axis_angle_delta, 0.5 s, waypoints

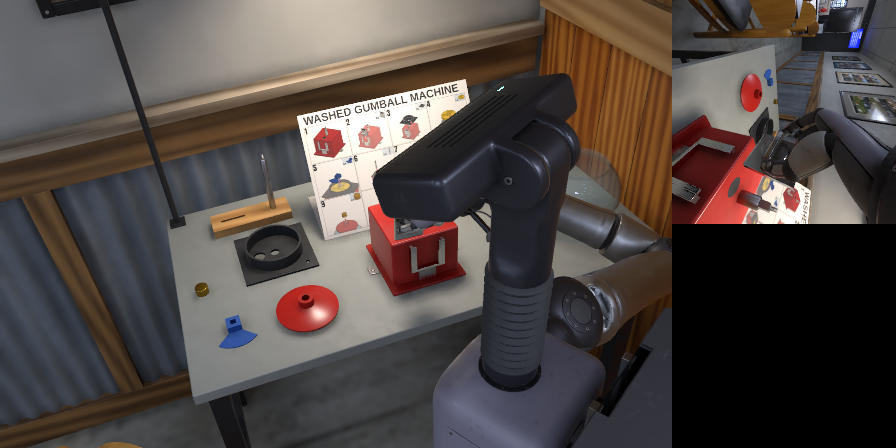R 428 -320 949, 59 -28 -76, 51 86 8, 25, tips 14 15 104, 13 67 105, 5 38 53, -9 36 47. Base. Camera -162 430 1715, 58 -54 -61, -73 -67 -11

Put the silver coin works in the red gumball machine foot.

position: -2.1 -3.5 -2.8; rotation: 0.27 -0.22 0.94 2.4; gripper: 1.0; thumb: 0.1 2.8 -0.8; index: 0.3 -2.9 -0.8; middle: 0.0 0.0 0.0; ring: 0.0 0.0 0.0
base: 0.0 0.0 0.0
